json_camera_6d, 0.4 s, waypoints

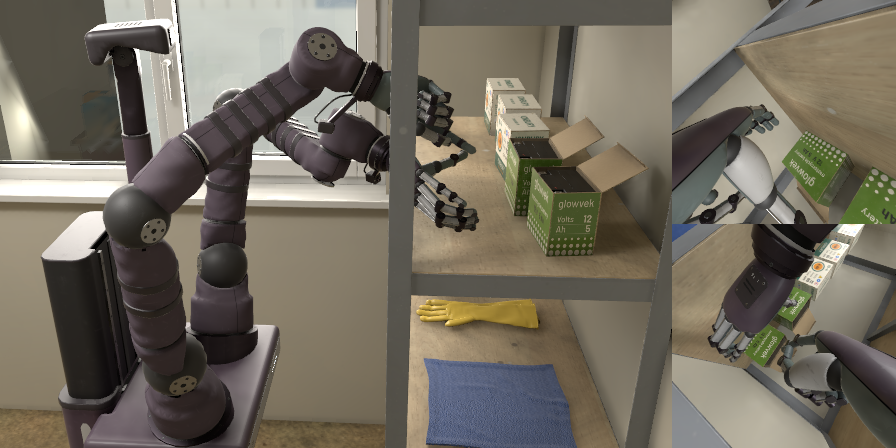R 182 -130 1145, 70 57 -44, 58 -9 81, 0, tips 34 89 105, 30 117 140, 6 32 67, -9 29 61, -21 31 56. L 233 -62 1264, 100 6 -1, 5 -74 68, 114, tips 15 42 126, 21 -127 129, 4 -126 130, -13 -127 125, -30 -127 106. Camera 1923, -2 -91 -41
{"right": {"position": [0.182, -0.130, 1.145], "rotation": [-0.422, 0.819, 0.388, 0.578, -0.087, 0.811], "gripper": 0.000, "thumb": [0.034, 0.089, 0.105], "index": [0.030, 0.117, 0.140], "middle": [0.006, 0.032, 0.067], "ring": [-0.009, 0.029, 0.061], "little": [-0.021, 0.031, 0.056]}, "left": {"position": [0.233, -0.062, 1.264], "rotation": [-0.037, 0.674, 0.737, 0.049, -0.736, 0.675], "gripper": 0.114, "thumb": [0.015, 0.042, 0.126], "index": [0.021, -0.127, 0.129], "middle": [0.004, -0.126, 0.130], "ring": [-0.013, -0.127, 0.125], "little": [-0.030, -0.127, 0.106]}}

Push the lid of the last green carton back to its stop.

{"done": true}
